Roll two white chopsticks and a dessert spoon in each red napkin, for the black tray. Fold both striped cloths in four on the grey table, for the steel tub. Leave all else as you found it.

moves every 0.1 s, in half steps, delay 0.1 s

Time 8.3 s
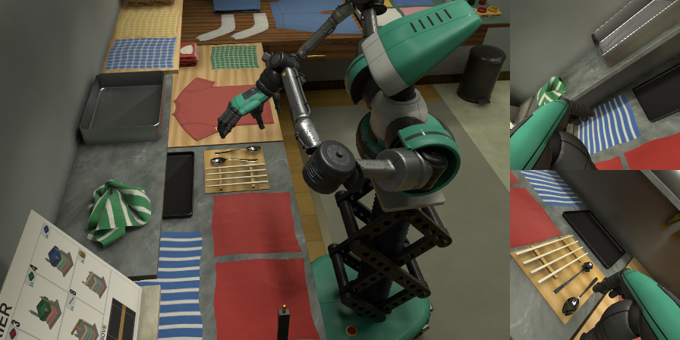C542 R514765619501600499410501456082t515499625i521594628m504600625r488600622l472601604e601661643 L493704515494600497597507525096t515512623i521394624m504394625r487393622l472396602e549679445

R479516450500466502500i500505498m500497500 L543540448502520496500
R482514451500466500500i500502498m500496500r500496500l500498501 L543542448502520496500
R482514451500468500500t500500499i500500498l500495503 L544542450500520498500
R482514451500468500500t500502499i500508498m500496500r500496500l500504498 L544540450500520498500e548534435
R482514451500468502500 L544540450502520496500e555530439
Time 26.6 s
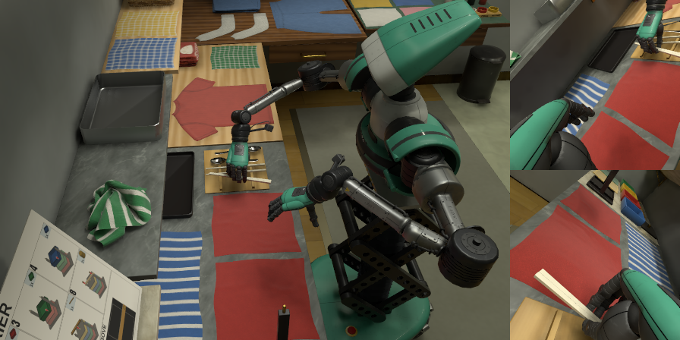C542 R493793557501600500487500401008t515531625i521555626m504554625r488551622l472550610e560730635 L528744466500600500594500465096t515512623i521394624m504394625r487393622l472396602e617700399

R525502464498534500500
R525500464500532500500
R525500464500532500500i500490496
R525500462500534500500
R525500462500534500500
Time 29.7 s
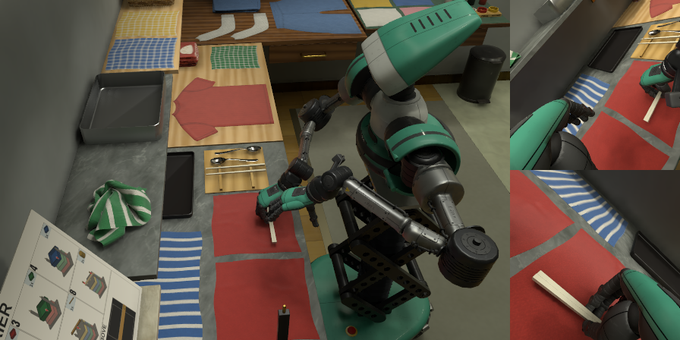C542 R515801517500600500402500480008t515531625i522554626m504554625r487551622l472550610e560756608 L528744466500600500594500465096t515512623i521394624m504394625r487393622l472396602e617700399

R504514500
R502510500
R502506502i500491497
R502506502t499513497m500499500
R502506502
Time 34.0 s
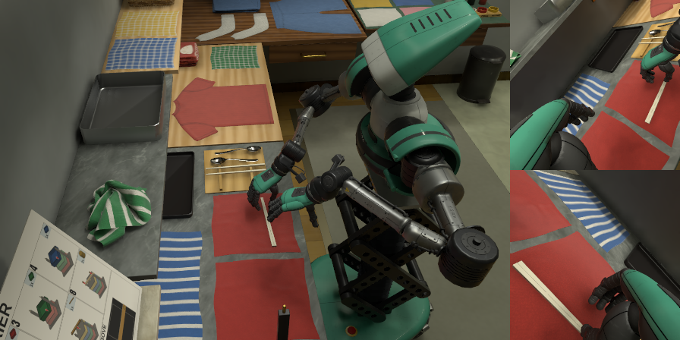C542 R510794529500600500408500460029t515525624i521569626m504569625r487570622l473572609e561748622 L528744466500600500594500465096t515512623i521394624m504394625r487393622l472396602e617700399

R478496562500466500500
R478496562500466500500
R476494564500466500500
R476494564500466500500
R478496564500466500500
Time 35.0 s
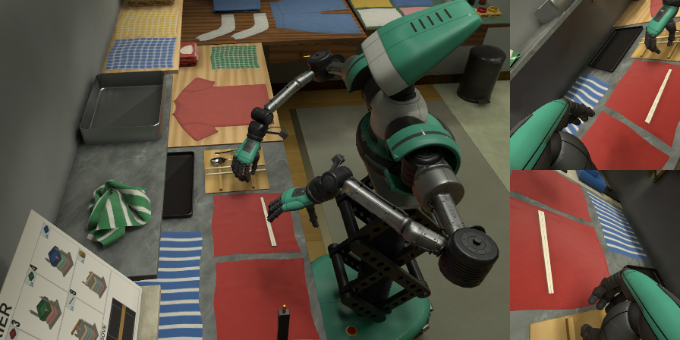C542 R497792563500600500450500413029t515525624i521569626m504569625r487570622l473572609e568724643 L528744466500600500594500465096t515512623i521394624m504394625r487393622l472396602e617700399

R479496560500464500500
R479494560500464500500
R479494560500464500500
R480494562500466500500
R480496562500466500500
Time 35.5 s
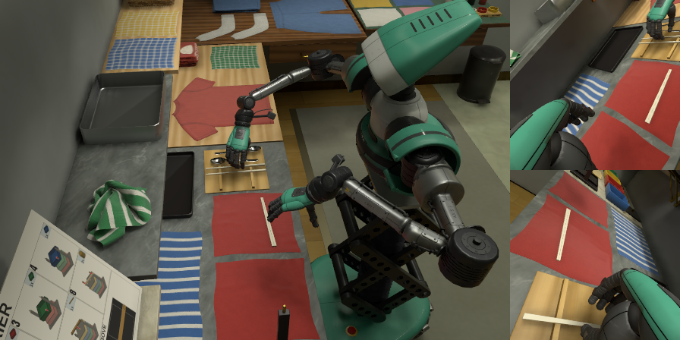C542 R490790579500600500480500402029t515525624i521569626m504569625r487570622l473572609e567724643 L528744466500600500594500465096t515512623i521394624m504394625r487393622l472396602e617700399

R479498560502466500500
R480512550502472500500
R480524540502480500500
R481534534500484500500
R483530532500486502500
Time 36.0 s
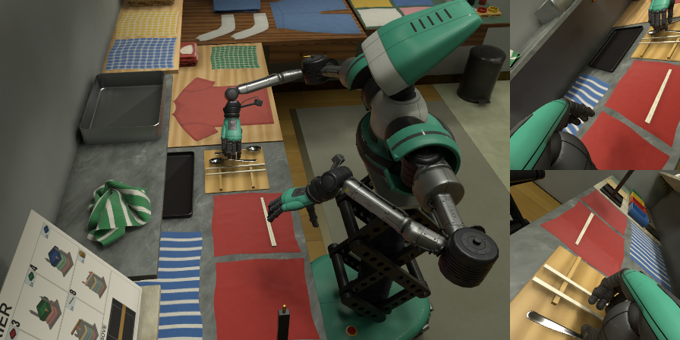C542 R484792593500600500507500400029t515525624i521569626m504569625r487570622l473572609e561727637 L528744466500600500594500465096t515512623i521394624m504394625r487393622l472396602e617700399

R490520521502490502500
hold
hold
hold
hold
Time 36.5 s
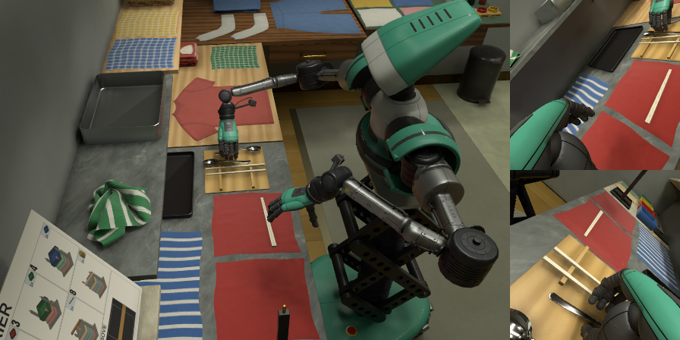C542 R480796598500600500514500401029t515525624i521569626m504569625r487570622l473572609e556728633 L528744466500600500594500465096t515512623i521394624m504394625r487393622l472396602e617700399

Rt500501500i500499500m500499500r500499500l500499500
R500502498
R498504496
R496504496
R496504496
R495504494
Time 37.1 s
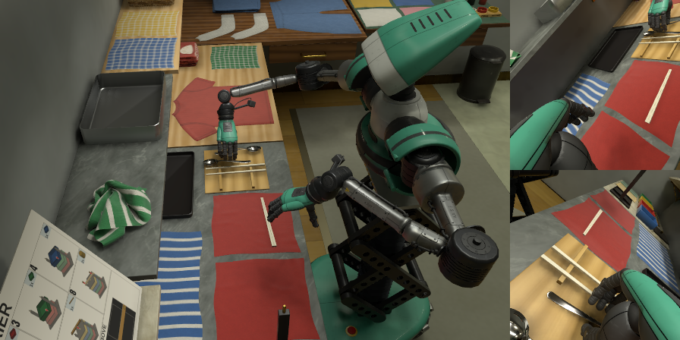C542 R479797597500600501514501401027t515526624i521568626m504568625r487569622l473571609e555729632 L528744466500600500594500465096t515512623i521394624m504394625r487393622l472396602e617700399

R496506496i500498500m500499500r500498500l500499500
R494506497t500505499i500496499m500498499
R496504496t500501500i500499500m500499500l500499500
R496504496
R496504496
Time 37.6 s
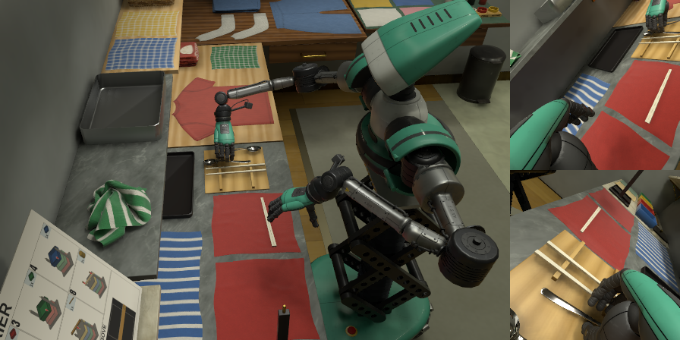C542 R476798596500600501514501401023t515528624i521565625m504567625r487567622l472570609e553729629 L528744466500600500594500465096t515512623i521394624m504394625r487393622l472396602e617700399

R496504496
R498506498
R504510498498500500500
R506512499
R506512499
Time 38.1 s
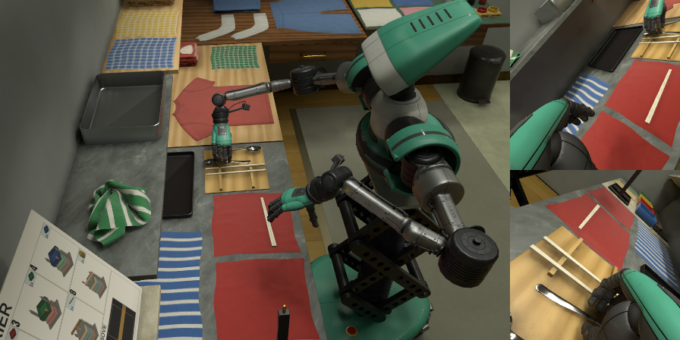C542 R474799596500600500514500401025t515527624i521567626m504567625r487567622l472570609e550730626 L528744466500600500594500465096t515512623i521394624m504394625r487393622l472396602e617700399

R506510499
R508510499
hold
R506502499
hold
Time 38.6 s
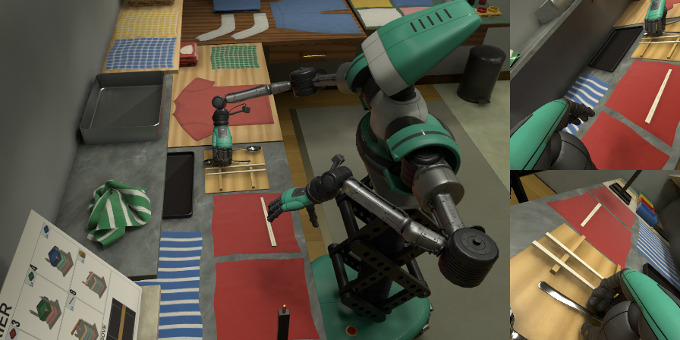C542 R474802596500600500514500401025t515527624i521567626m504567625r487567622l472570609e550731625 L528744466500600500594500465096t515512623i521394624m504394625r487393622l472396602e617700399

hold
Rt500501500i500497500m500497500r500497500l500498500
Rt500504500i500494500m500495500r500495500l500495500
Ri500494500m500495500r500495500l500495500
Rt500504501i500494500m500495500r500495500l500495500
Rt500503501i500494500m500495500r500495500l500495500
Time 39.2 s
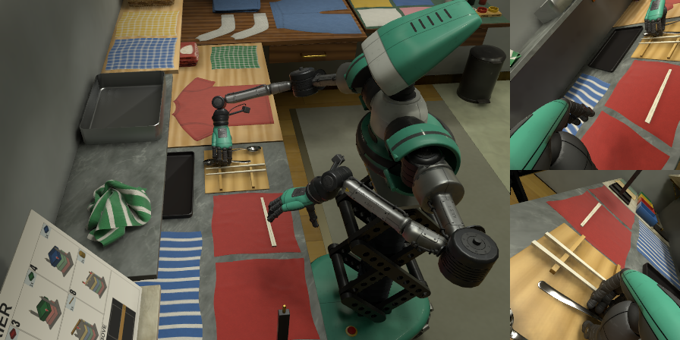C542 R474802596500600500514500401016t515530624i521561626m504562625r487562622l472565609e550731625 L528744466500600500594500465096t515512623i521394624m504394625r487393622l472396602e617700399

Rt500504500i500494500m500495500r500494500l500495500
Rt500506500i500493500m500494500r500494500l500494500
Rt500507500i500494500m500494500r500494500l500494500
Rt500506500m500494500r500495500l500494500
Rt500505498i499495498m500499499r500493500l500492500
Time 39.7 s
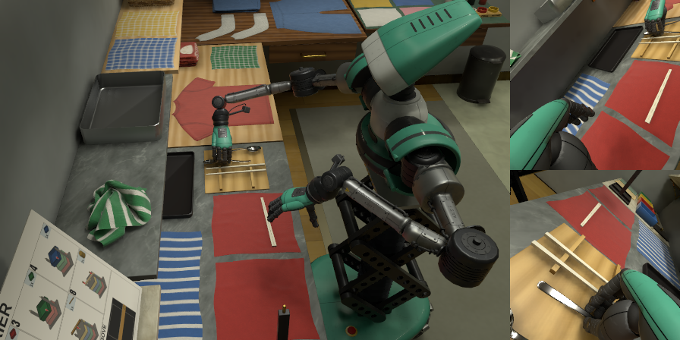C542 R474802596500600500514500401004t515535625i521554627m504554626r487554622l472557609e550731625 L528744466500600500594500465096t515512623i521394624m504394625r487393622l472396602e617700399

Rt501512495i499491496m500499498
Rt502520492i499488495m501497497r501496498
Rt502522491i499488495r501495498
Rt502519493i499489496l501499500
Rt500508497i499493497m500499500r500498499
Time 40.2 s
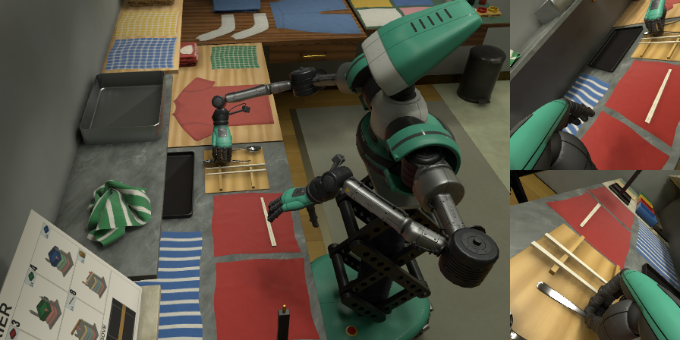C542 R474801596500600500514500401000t516542623i521551626m505551624r487549622l472549610e550731625 L528744466500600500594500465096t515512623i521394624m504394625r487393622l472396602e617700399

Rt501508497i499492497r501498499
Rt501509497
Rt500505498i500494498
Rt500503499i500495498m500501500r500499499
R506500499
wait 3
R506500499
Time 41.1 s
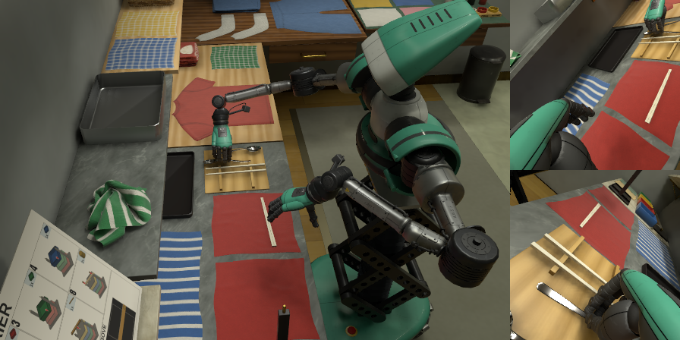C542 R474801596500600500514500401000t515541623i521551625m504553624r488549621l473549609e550731625 L528744466500600500594500465096t515512623i521394624m504394625r487393622l472396602e617700399

hold
R506500499
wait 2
Rt500502499i499497499r500501500l499501500
Rt500497500i500503500m500504501r500507501l498507501
Rt500492501i500509500m500509501r500508500l499512500
Rt500490502i500512501m500510501r500511500l500514500
Ri500509500r500509500l501509499
Rl501506499
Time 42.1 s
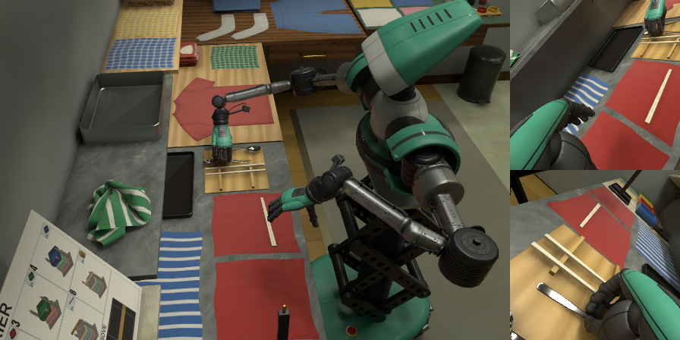C542 R474801596500600500514500401009t515535624i521558625m504560625r488556621l471560610e550731625 L528744466500600500594500465096t515512623i521394624m504394625r487393622l472396602e617700399

hold
hold
Rr500501500
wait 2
R508500499
R514504501
